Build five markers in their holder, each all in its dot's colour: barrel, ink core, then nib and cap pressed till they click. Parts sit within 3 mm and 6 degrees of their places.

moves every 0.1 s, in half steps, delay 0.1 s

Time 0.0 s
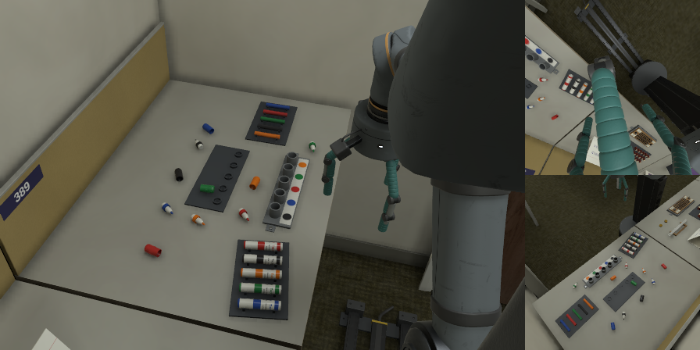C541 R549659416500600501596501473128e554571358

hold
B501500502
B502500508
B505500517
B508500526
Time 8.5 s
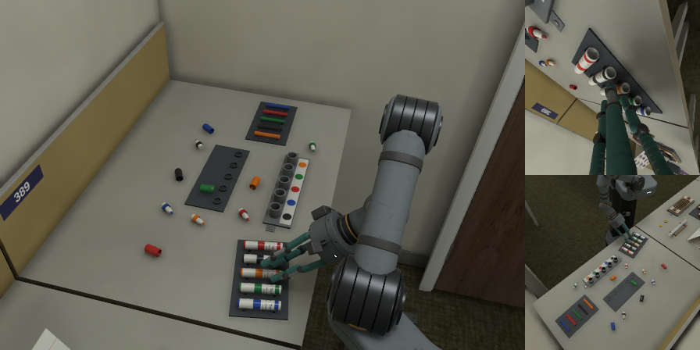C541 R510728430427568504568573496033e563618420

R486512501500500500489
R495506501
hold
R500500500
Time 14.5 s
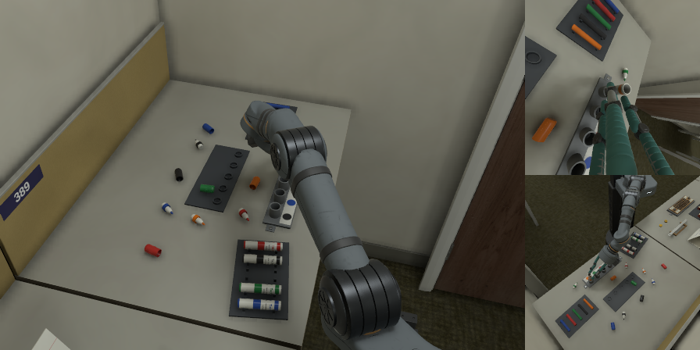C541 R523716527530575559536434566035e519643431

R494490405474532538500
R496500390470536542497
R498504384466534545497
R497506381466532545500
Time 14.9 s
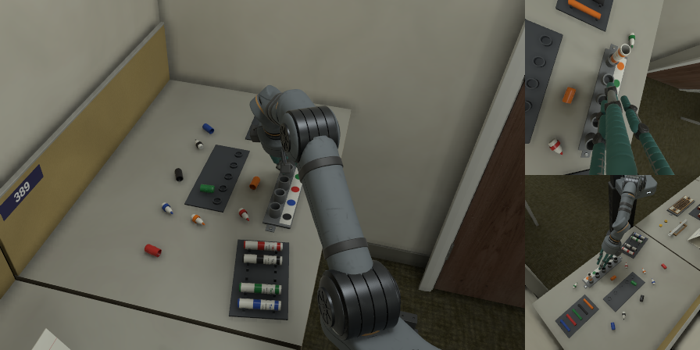C541 R521715507518590539566459563032e522628426

R500508381467530548500
R499510378467528548500e554452472
R499510378468528546500
R495512373470528545500
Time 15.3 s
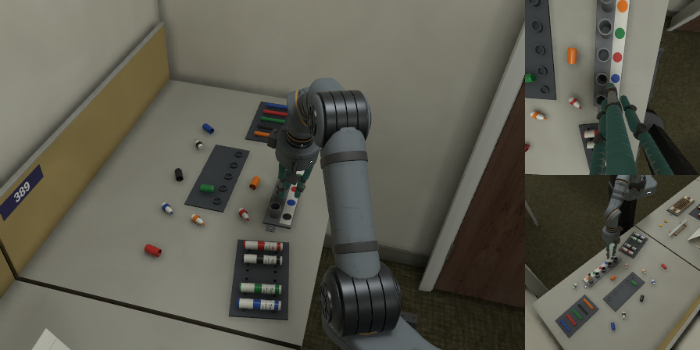C541 R521716481492598517585498552032e532615419

R497512374471526543500
R495510373473526545500
R492510374473526545500
R490510373474526543500
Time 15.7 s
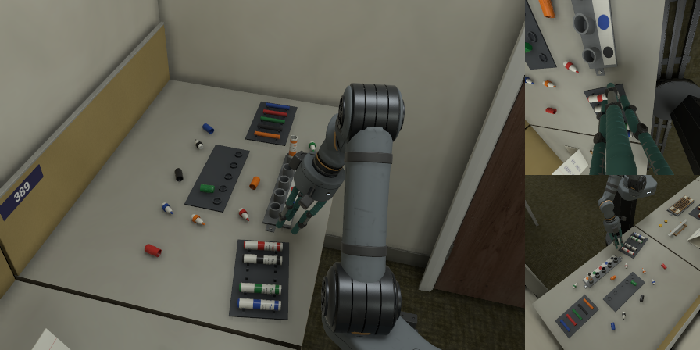C541 R520719455463593504589534532032e543607412

R490508373477526542500
R490508377478526540500
R488510392481526540500
R485510414485524536500e570542500
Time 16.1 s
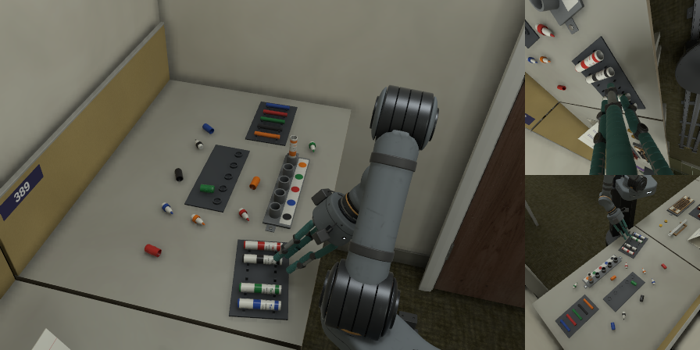C541 R518721428438578501578562508032e555607409

R486508450490516524500e544536496
R489506479494506510500e512522496
hold
hold
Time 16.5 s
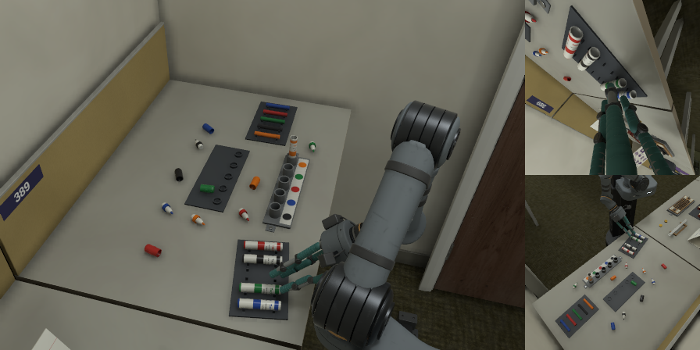C541 R516723419427568504568573497032e565614408

R502500501500500500500
hold
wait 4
R497498501
hold
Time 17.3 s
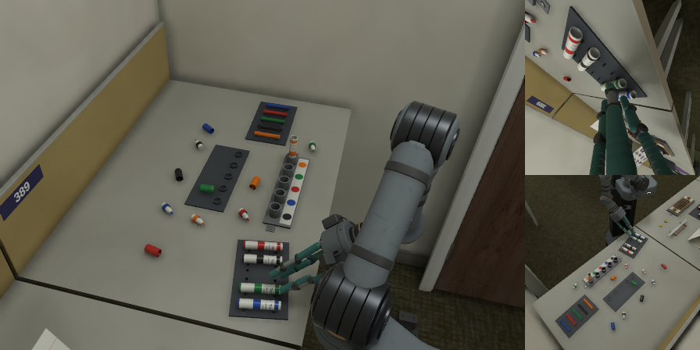C541 R516723419427568503568573497032e565614408

R500500500
hold
hold
R486514501500502500500
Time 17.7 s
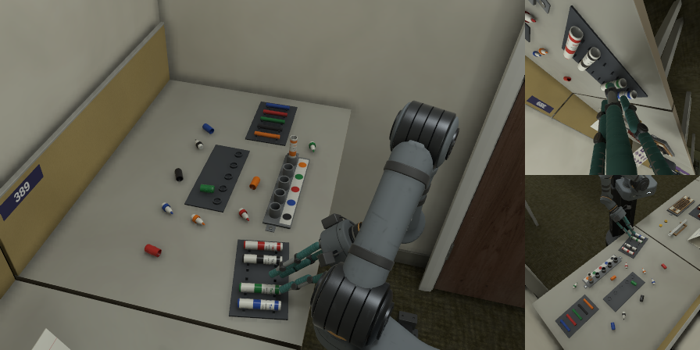C541 R516723419427568503568573497032e565614408

R471528501500504500500
R464532502
R467530501
R478522501
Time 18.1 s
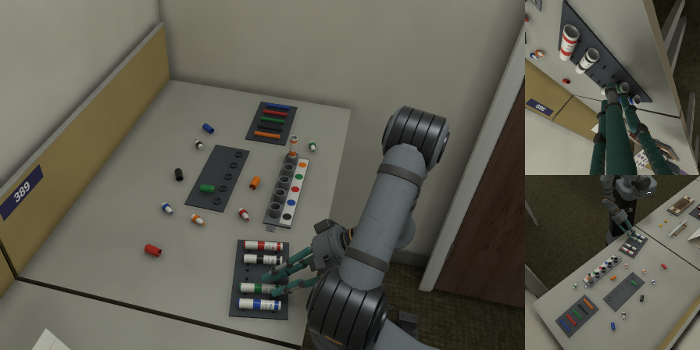C541 R511727419427568504568573496032e562618410

R487512502500500500490
R495504501
hold
hold
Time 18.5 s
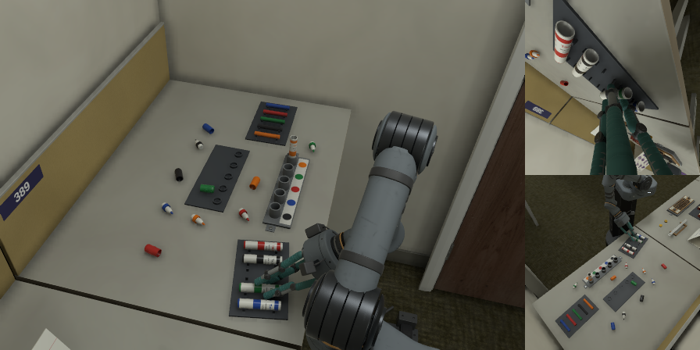C541 R507730420427568504568573496026e560621412

hold
hold
R500498500500500500506
R500484500
R501470503501498498500
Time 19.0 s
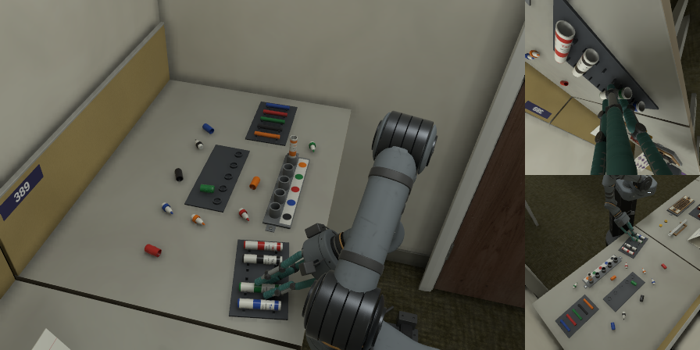C541 R507730420427568504568573496025e559621412

R504462521507490488500
R508464545513478478500
R512466577520470470500
R518468602526466464500
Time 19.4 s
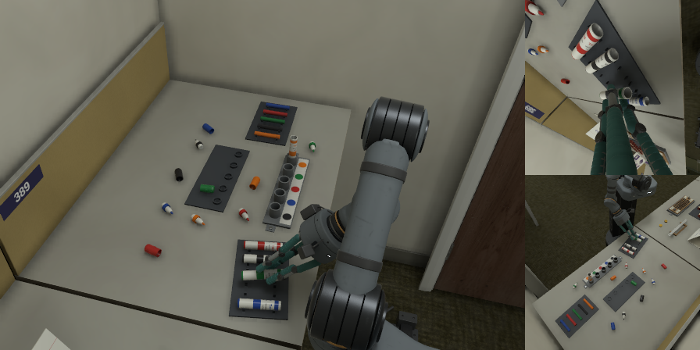C541 R508722426435576502576565508025e552611408

R520468615528468461500
R518468616529470459500
R516468617529472459500
R515470619528474458500
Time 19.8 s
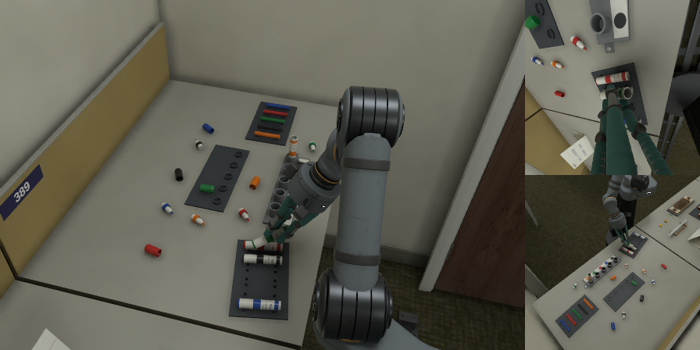C541 R512715451459591505585536538025e541605406

R516474617528478458500
R514476616529478457500
R512480615529480457500
R512484612529482457500
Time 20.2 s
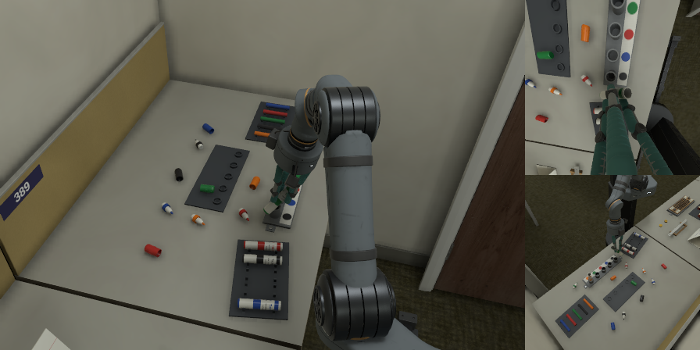C541 R515708476487597518582501557025e533608410

R513490613528484454500
R513496610529484452500
R514502609529486452500
R513508602527486451500
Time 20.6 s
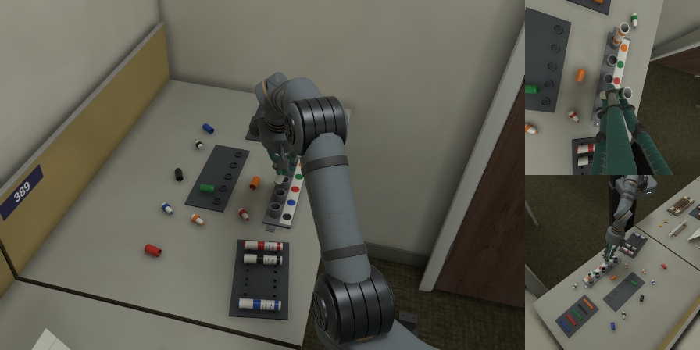C541 R518706500516592537569463563025e523618418

R513514587525488452500
R511516570521490457500
R507516539515494472500
R504514512507496485500
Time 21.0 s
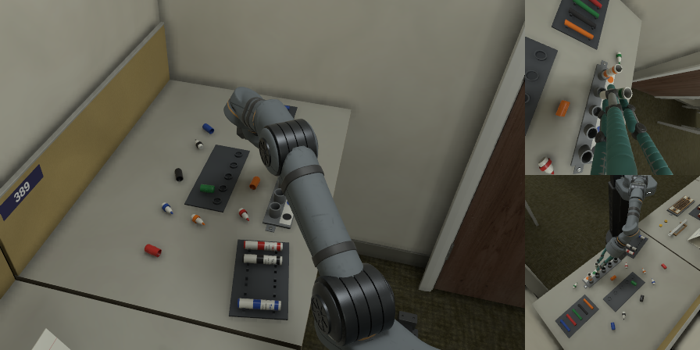C541 R520708517539576553547435559025e513635425

R504510500
hold
hold
R501504498500500500500
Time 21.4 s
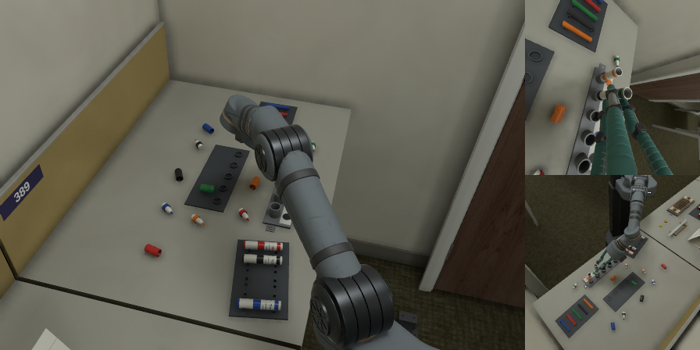C541 R520709518541573554544432558025e512638425

hold
hold
R501506498499500502500
R501512498
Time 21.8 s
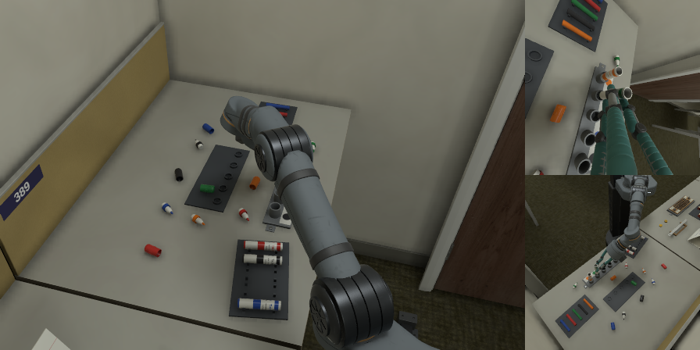C541 R521709517541573554544432558025e512638425

R500520500499500502500
R497528501
R499532502
R500532500
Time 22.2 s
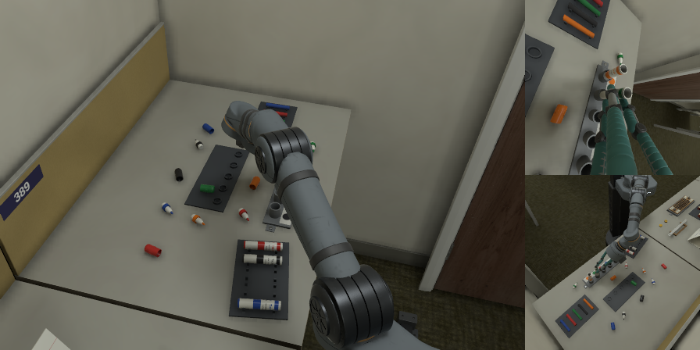C541 R521714517540574554545433559025e512640426

R500526500
R500520500
R500510500
hold
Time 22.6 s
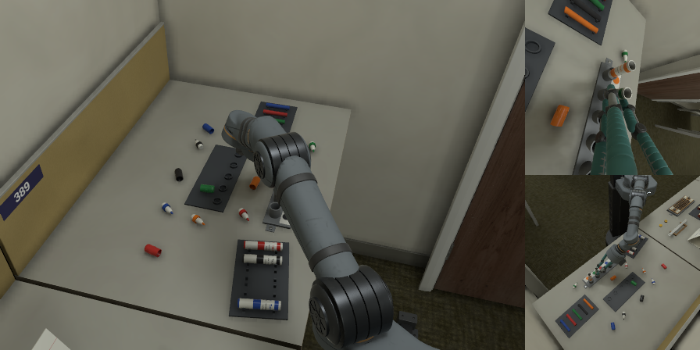C541 R521719517540574554545433559025e511643426

hold
hold
R500500500500500500510
R500500500500500500509
hold
